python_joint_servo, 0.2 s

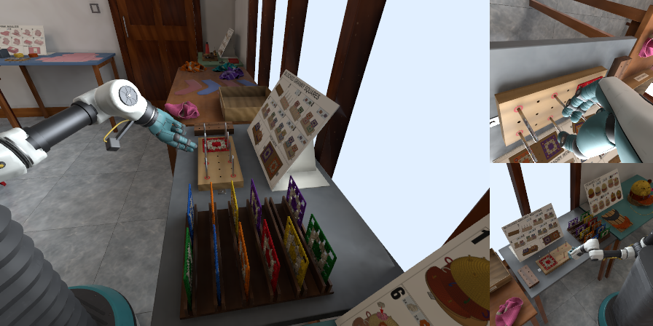R joints 4 3 94 -16 -59 -76, 485 -348 112, 37 -79 -48, 56 60 -56, 20, tips 15 29 125, 24 64 125, 6 64 125, -10 40 66, -22 39 59. Torso joints 444. Base. Camera -1 -700 445, 78 29 -56, 37 -93 3
arm.servo_j([0.072, 0.046, 1.648, -0.280, -1.023, -1.328])
arm.gripper.move(0.020)
arm.move_thumb(0.015, 0.029, 0.125)
arm.move_index(0.024, 0.064, 0.125)
arm.move_middle(0.006, 0.064, 0.125)
arm.move_ring(-0.010, 0.040, 0.066)
arm.move_little(-0.022, 0.039, 0.059)
torso.move(0.444)
base.move(0.000, 0.000, 0.000)

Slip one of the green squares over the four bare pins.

arm.servo_j([-0.051, 0.105, 1.760, -0.384, -1.002, -0.897])
arm.move_index(0.024, 0.065, 0.125)
arm.move_ring(-0.010, 0.040, 0.065)
arm.move_little(-0.021, 0.039, 0.059)
